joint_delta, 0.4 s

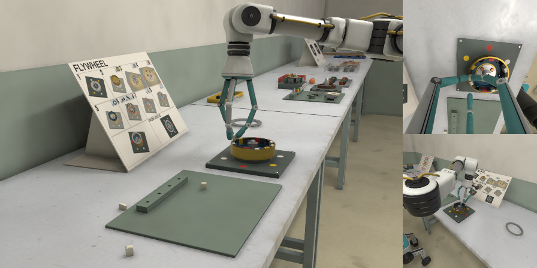R joints 84 70 -70 104 95 -95 -122, 563 -410 68, -2 14 -99, -91 41 7, 31, tips 0 -10 200, 8 5 200, -40 24 199. Torso joints 258. Base. Camera 207 598 356, 39 -88 -26, -91 -41 0

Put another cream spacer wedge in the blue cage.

R495501499500497505499496t500502499i498497499m500500500 B500500500
